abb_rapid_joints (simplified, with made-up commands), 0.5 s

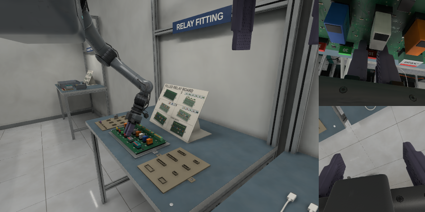R joints -8 131 7 137 -56 24 150, 329 -360 462, 0 0 -100, 0 -100 0, 94. L joints 32 53 -75 77 -75 -7 -57, 225 372 35, -49 -14 -86, 27 -96 0, 18. Torso joints 619. Base. Camera 115 -525 443, 31 91 -28, 94 -34 -4
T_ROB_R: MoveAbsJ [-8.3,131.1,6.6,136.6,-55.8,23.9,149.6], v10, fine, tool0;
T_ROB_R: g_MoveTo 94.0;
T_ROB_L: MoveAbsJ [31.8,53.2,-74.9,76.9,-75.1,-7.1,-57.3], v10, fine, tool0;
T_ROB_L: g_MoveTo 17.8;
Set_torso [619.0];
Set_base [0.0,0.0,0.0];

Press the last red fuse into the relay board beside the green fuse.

T_ROB_R: MoveAbsJ [-8.3,131.2,6.6,136.6,-55.8,23.9,149.7], v10, fine, tool0;
T_ROB_L: MoveAbsJ [31.9,53.4,-74.8,77.2,-75.3,-7.1,-57.2], v10, fine, tool0;
T_ROB_L: g_MoveTo 30.5;
Set_base [0.1,-0.1,0.0];
